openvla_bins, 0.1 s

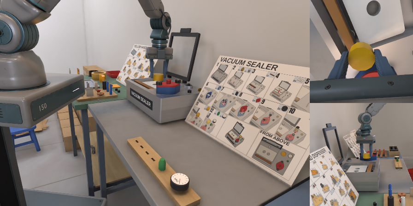R 15 -124 900, -4 95 32, 98 -3 22, 47. Camera 337, 3 -95 -32

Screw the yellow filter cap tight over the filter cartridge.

149 129 129 128 115 124 85
